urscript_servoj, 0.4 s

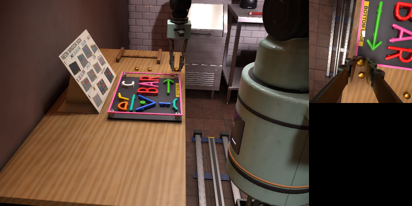R joints 68 58 100 -1 21 -159, 325 -739 92, 0 -1 -100, 100 4 0, 25. Torso joints 319. Base. Camera 330 778 694, 6 -87 -48, -100 -8 2
servoj([1.1883, 1.0187, 1.7423, -0.0150, 0.3726, -2.7825])
rq_move(219)
set_torso([0.319])
set_base([0.000, 0.000, 0.0000])

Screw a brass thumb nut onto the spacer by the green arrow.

servoj([1.1912, 1.0315, 1.7324, 0.0018, 0.3775, -2.7995])
rq_move(235)
set_base([0.000, 0.000, -0.0004])
